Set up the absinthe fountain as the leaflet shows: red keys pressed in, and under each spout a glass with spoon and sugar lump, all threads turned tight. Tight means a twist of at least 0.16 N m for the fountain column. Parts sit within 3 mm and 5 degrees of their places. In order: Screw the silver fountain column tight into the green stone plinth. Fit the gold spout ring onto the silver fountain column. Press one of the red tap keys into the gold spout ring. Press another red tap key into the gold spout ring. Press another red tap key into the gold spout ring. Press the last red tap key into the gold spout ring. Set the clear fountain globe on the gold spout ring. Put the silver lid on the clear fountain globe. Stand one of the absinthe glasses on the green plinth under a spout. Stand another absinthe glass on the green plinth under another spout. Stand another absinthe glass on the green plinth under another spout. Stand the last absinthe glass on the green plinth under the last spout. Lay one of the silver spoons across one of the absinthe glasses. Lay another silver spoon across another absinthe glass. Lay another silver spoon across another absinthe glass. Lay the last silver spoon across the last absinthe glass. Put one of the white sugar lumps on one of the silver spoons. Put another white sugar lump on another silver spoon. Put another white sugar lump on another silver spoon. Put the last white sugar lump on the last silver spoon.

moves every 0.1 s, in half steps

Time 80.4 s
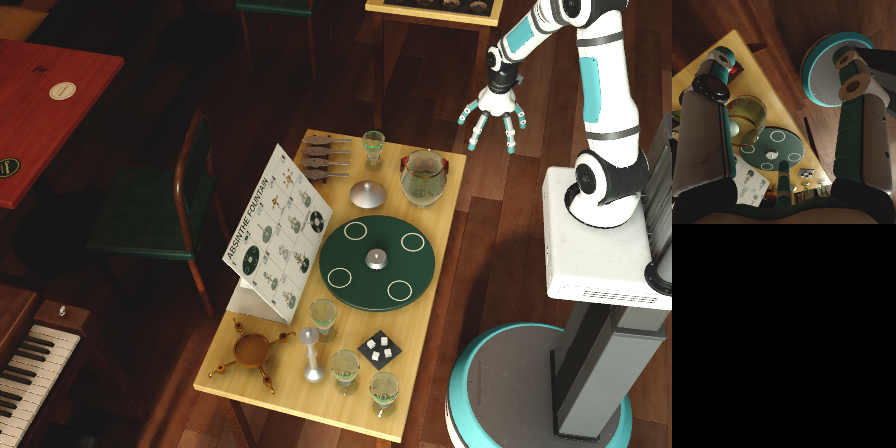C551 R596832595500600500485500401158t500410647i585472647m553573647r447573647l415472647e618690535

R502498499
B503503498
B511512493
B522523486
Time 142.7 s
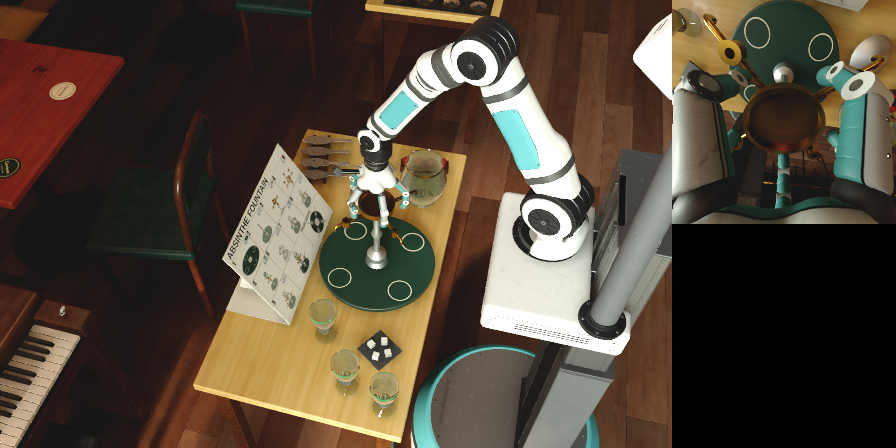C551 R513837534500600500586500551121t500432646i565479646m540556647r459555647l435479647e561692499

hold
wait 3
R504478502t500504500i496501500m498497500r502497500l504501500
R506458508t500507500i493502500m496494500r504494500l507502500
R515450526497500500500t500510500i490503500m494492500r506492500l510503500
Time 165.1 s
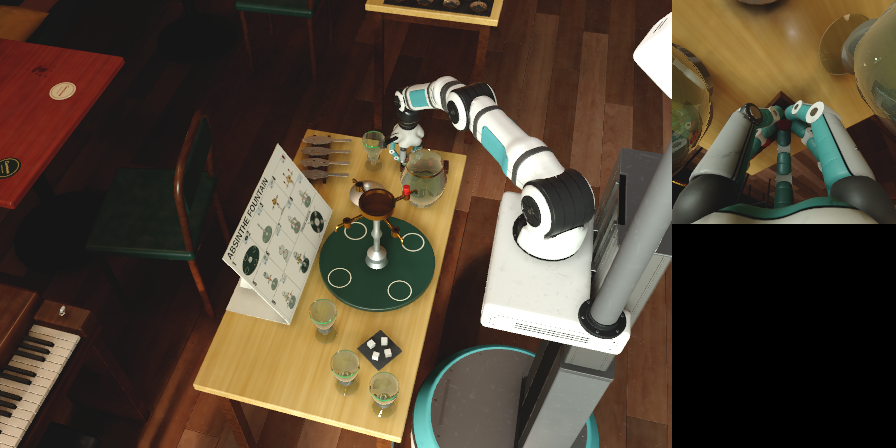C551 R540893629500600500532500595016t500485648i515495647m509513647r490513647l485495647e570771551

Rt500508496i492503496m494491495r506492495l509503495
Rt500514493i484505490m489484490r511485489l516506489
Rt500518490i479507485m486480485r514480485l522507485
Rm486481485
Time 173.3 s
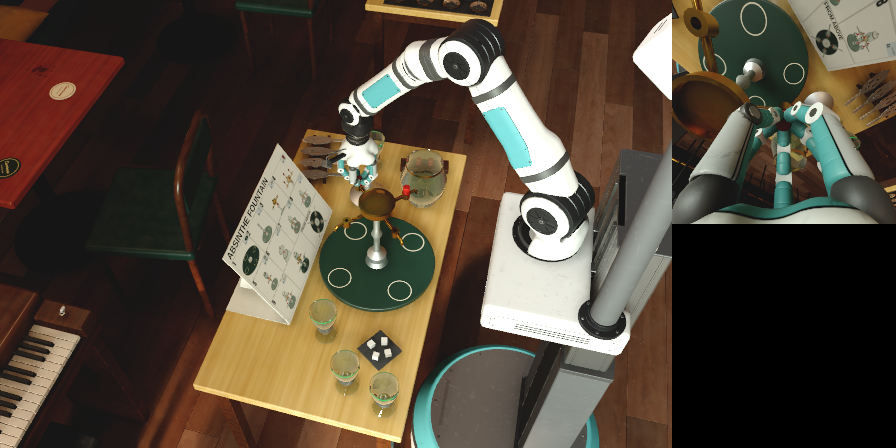C551 R502833554500600501533500595012t500486646i513496645m508511646r491512646l486495646e557698507

R504504505
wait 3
Rt500511494i486504492m491487491r509488491l515505491
Rt500499500i499500500m500499500r500499500l501500500
Ri501500500m500501500r500501500l499500500
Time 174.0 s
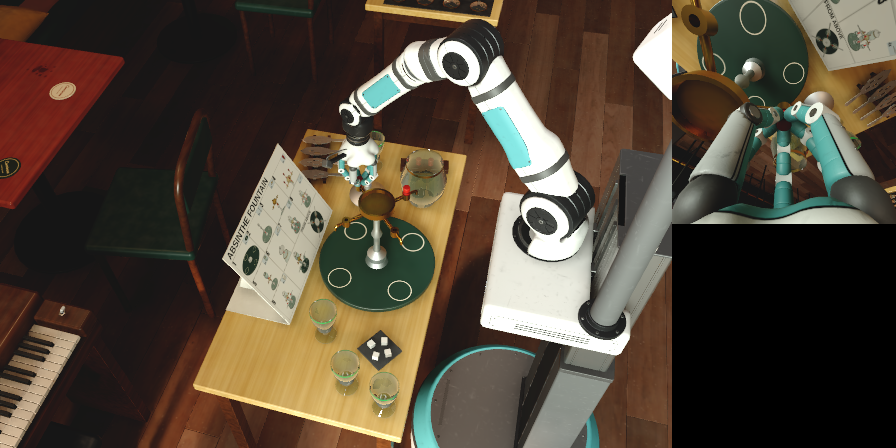C551 R502834555500600500533500594013t500486647i513495646m508512646r491512646l486495646e556699508

hold
Rt500500499i500500499m500500499r500500499l500500499
Rt500500499i501500499m501500499r500501499l500500499
Rt500495499i504499499m503504499r498504499l496499499
Rt500493500i507498500m504505500r496506500l494499500
Rt500494500i506498501r497504501
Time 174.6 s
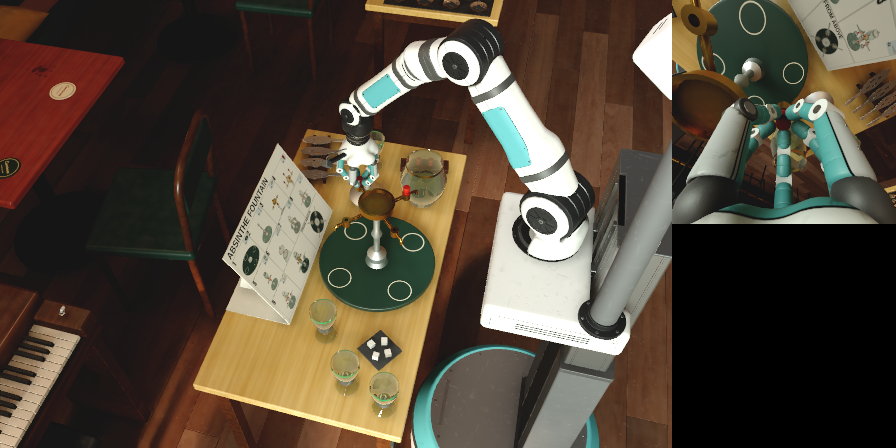C551 R502834555500600500533500595020t500482646i516495645m510514646r489515645l483494646e557699508

R502500499t500497501i503499502m502502501l497499501
Ri501500501
Rt500501500
hold
hold
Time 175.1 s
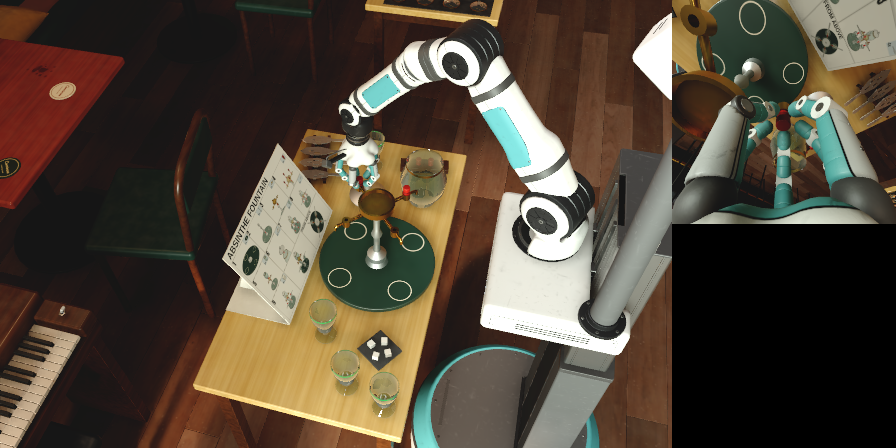C551 R502834555500600500533500595028t500478647i521493647m513518647r487518647l479493647e556699508

R504474502r501499500l501501500
R509454508500502500500
R521454524499506498500
R534468544497510500500
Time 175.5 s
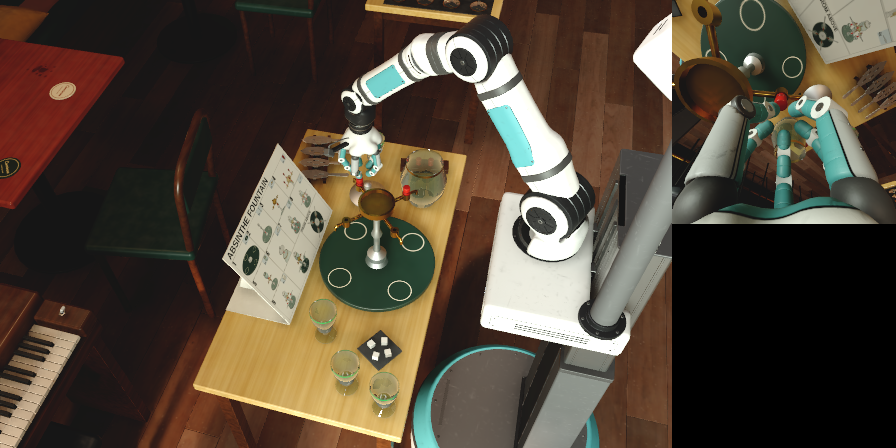C551 R505826559500600500535500593027t500478647i521493647m513518647r487517647l479494647e560696507

R548494569497512500500
R560520585499516498500
R568536592499518498500
R570538595499518498500
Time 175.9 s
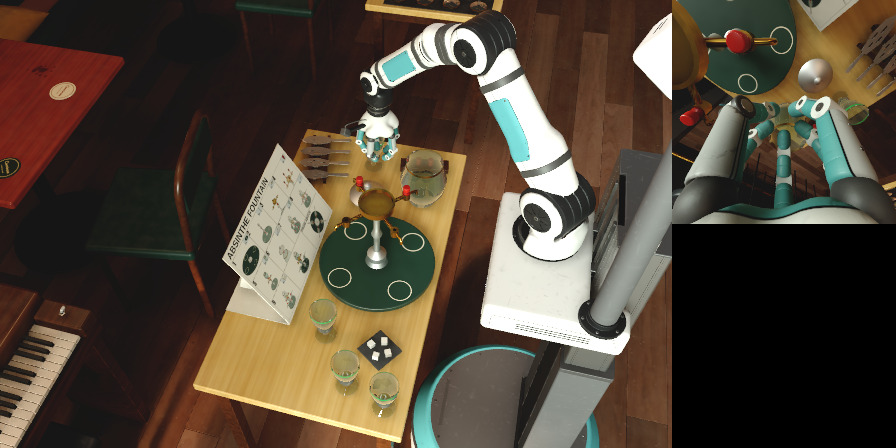C551 R518831577501600498547502588027t500478647i521493647m513518647r487517647l479494647e564700516

R573540595500520497500
R575542594500520497500
R573542592500518500500
R573542592501518502500
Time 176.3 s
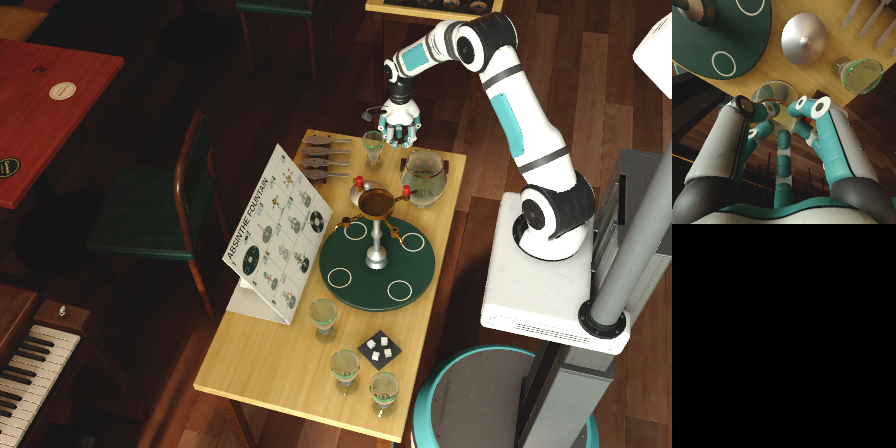C551 R534841599501600496559502581027t500478647i521493647m513518647r487517647l479494647e568710530

R574546590503520500500
R574548587502520499500
R573554582502520499500
R571564576503522500500
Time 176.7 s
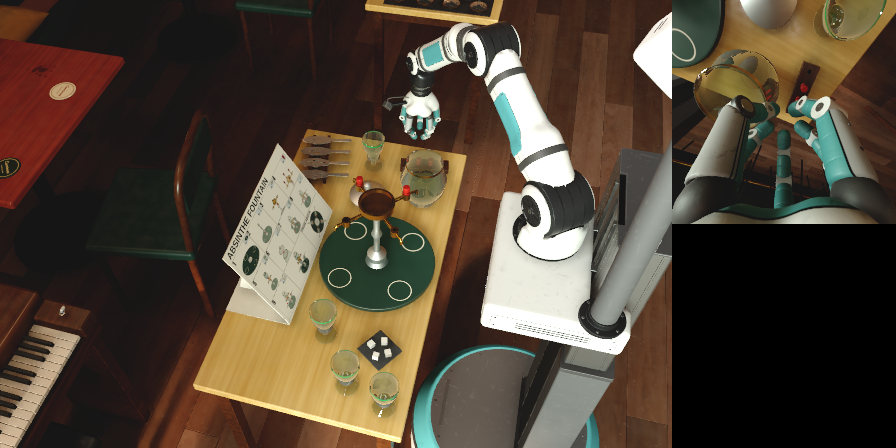C551 R548851616501600496570502572027t500478647i521493647m513518647r487517647l479494647e575725543

R565582561504526502500
R554596544506528501500
R536600520506526501500
R518594504506520501500
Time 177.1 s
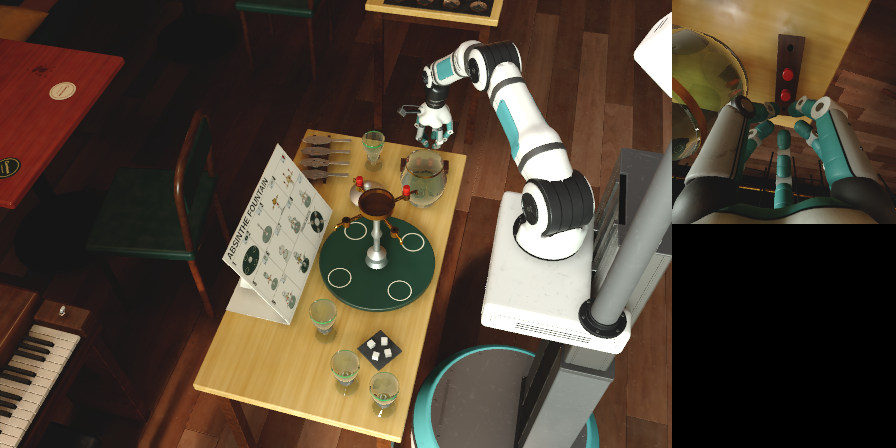C551 R560874627499600499584501555027t500478647i521493647m513518647r487517647l479494647e580743552

R506574498504512499500
R502550496
R500522497503502500500
hold
